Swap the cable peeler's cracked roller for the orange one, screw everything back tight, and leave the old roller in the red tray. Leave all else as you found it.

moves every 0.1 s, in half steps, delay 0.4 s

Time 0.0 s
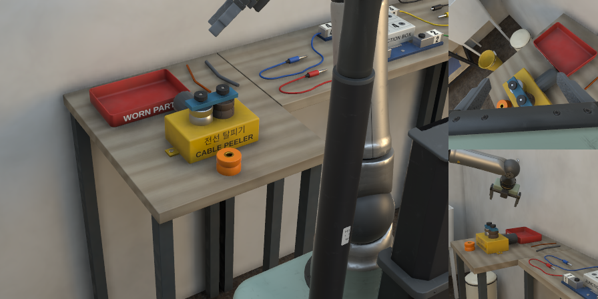C535 R493669597432569476497531595110e551613524

hold
R502506492499506487500
R507514481497516468460
R506516473498522458460
R508518473499526454460
R508518473499526454468
R509518471500526455500
R510520474504528458500
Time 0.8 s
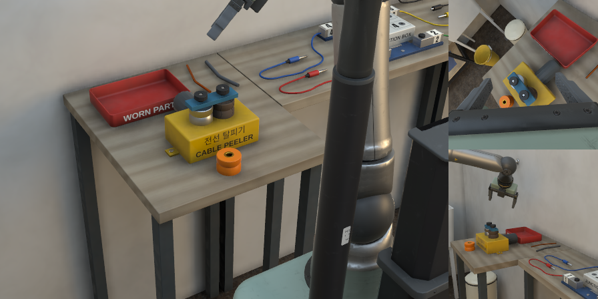C535 R494671594442579479509532594089e551612520

R510518476508530459500
R511520480508530459500
R510526484510530459500
R509528490509522469500
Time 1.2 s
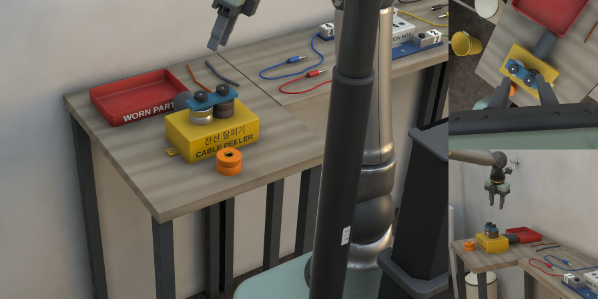C535 R496675588469594489538523589042e551610513

R503526495505510487500
R500520500
R500512500
R500506500
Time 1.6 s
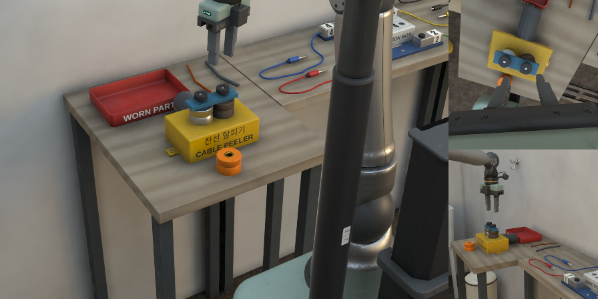C535 R498680584497600499561503579042e550610509

hold
hold
R500504500
R501530502
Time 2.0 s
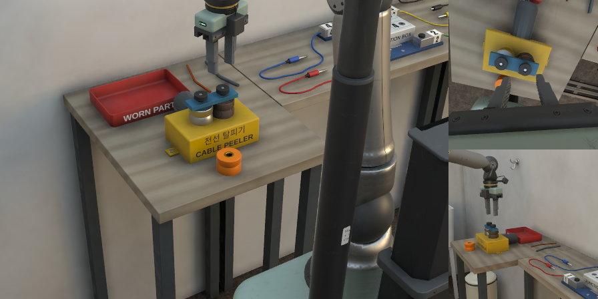C535 R499684583500600500563500578042e549610510

R505556505498500500500
R503560505
R500548502
R500532500
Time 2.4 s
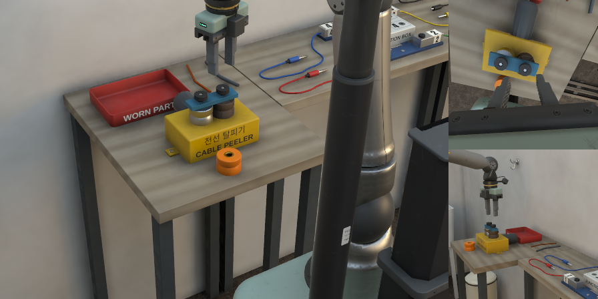C535 R499685583500600501563500578042e549610510

R500518500
R500508500
hold
hold
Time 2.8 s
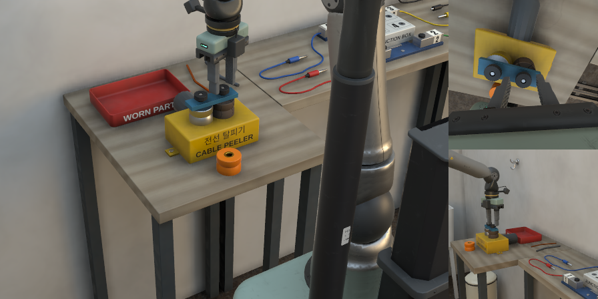C535 R499697584500600500563500578042e548610513

R500500500500500500460
R500500500500500500460
R500500500500500500460
hold
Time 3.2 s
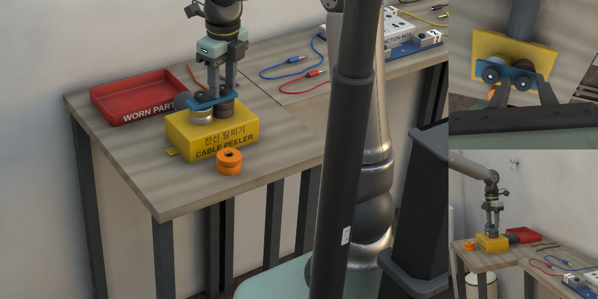C535 R499699584500600500563500578042e547611514

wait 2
R500500500500454500500
R500500500500408500500
R500500500500392500500
R500500500500390500500
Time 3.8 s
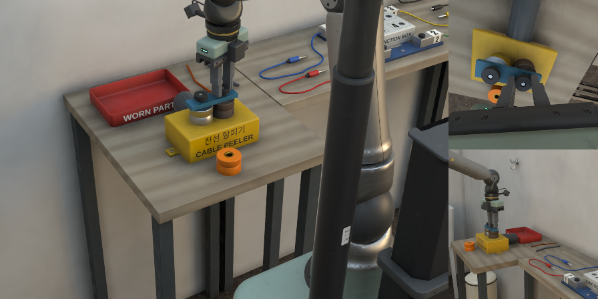C535 R499699584500600500563500578025e547611514

R500500500500390500500
R500500500500390500500
R500500500500390502500
R500500500500390502500
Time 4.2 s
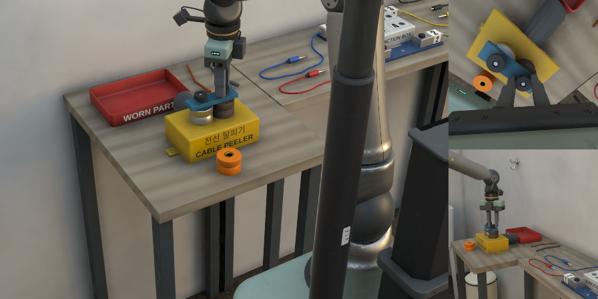C535 R499699584500600500513500599025e547611514

R500500502500390500500
R500500502500390500500
R500500502500392500500
R500500502500392500500
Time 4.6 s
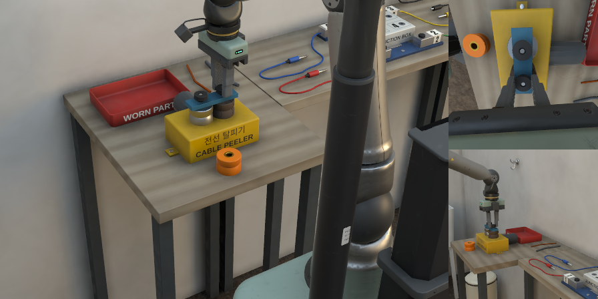C535 R499699584500600500427500569025e548611514

R500500502500390500500
R500500502500390500500
R500500502500390500500
R498500501500390500500
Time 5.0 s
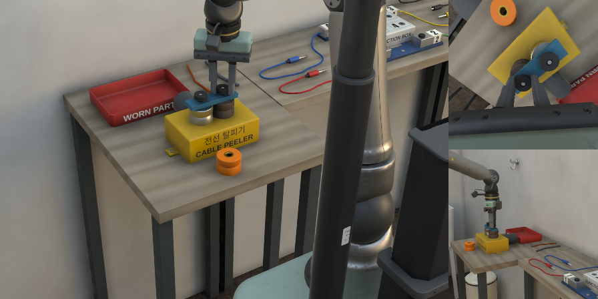C535 R499699584500600500400500492025e548611514

R498500501500390500500
R498500501500390502500
R498500501500390502500
R498500501500392502500
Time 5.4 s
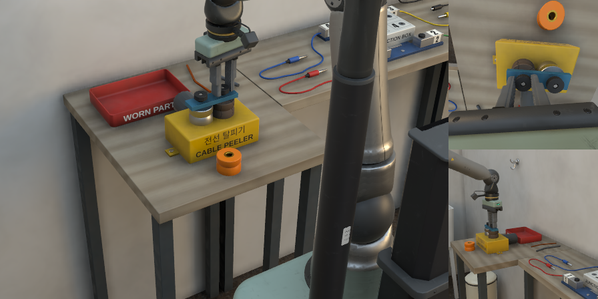C535 R499699584500600500431500427025e549611514

R498500500500392502500
R498500500500390502500
R498500500500390500500
R498500500500390500500
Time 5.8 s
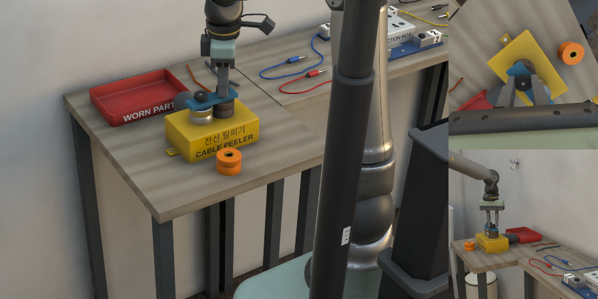C535 R500699584500600500508500400025e549611514

R498500500500390500500
R498500500500390500500
R498500500500390500500
R499500498500398500500
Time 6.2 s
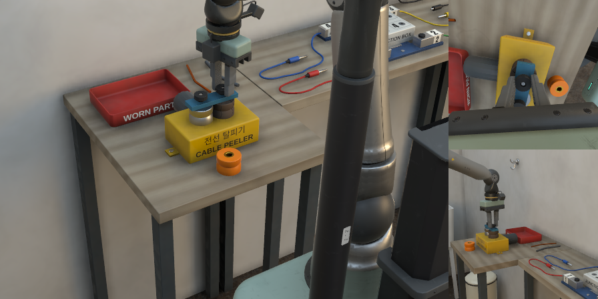C535 R499699584500600500579500439025e549611515

R500500498500438500500
R500500498500478500500
hold
hold
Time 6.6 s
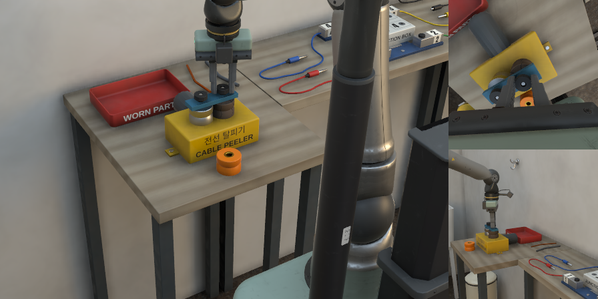C535 R499699584500600500598500518025e550611515

R500500498500502502513
hold
hold
hold
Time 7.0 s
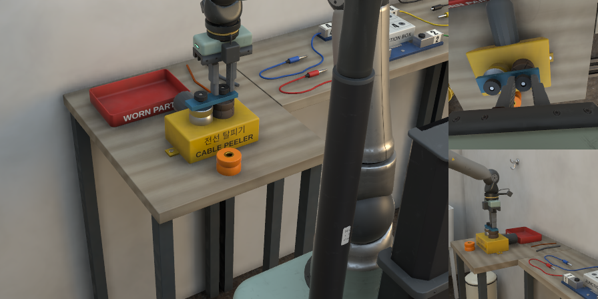C535 R499698584500600500589500545025e550611515

R500500500500508500500
R500500500500546500500
R500500500498588500500
R500500500498606500500
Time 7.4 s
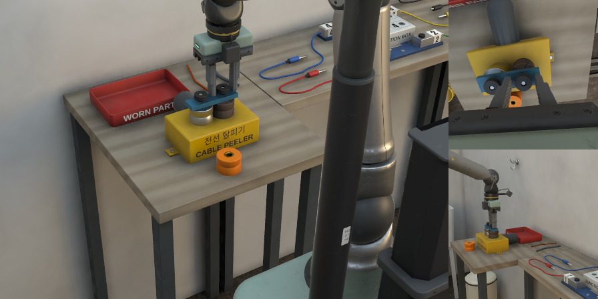C535 R499699584500600500589500545038e550610515

R500500502500608500500
R500498500500608500500
R500500500500610500500
R498500500500610498500
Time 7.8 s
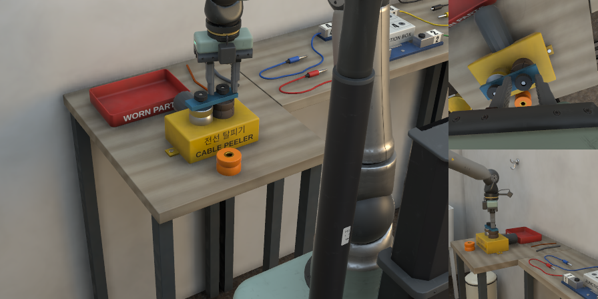C535 R499698584500600500599500511038e550611515

R500500500500610498500
R500500500500610500500
R502500500500610502500
R500500500500608500500
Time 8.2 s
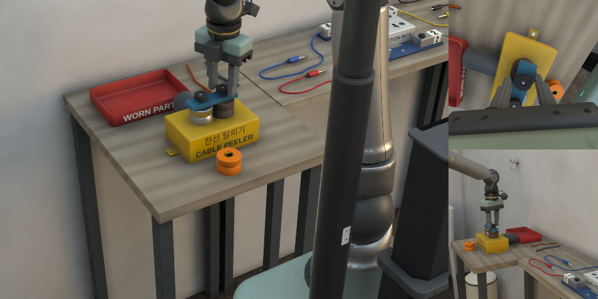C535 R499698584499600500575500434038e549610514

R500500500498608500500
R500500500500608500500
R500500500500610500500
R500500500500610500500
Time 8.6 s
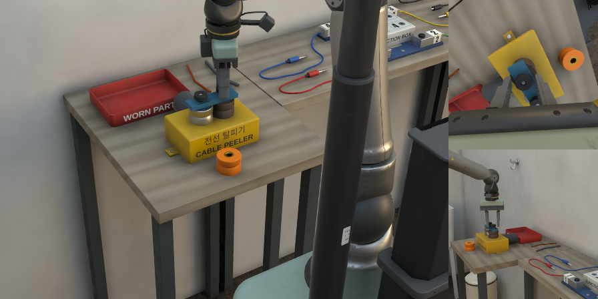C535 R499698584500600500501500400038e549610514

R500500500500610500500
R500500500500610500500
R500500500500610500500
R500500500500610500500
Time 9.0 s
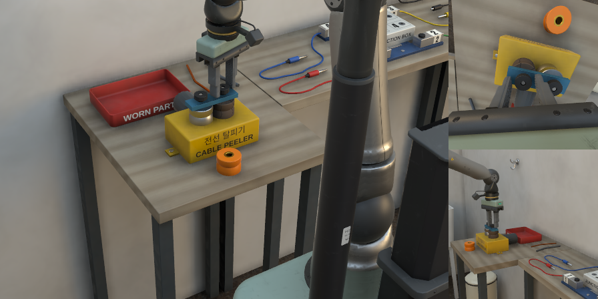C535 R499698584500600500420500440038e548610514

R500500500500608500500
R500500500500608500500
R500500500500610500500
R500500500500610500500
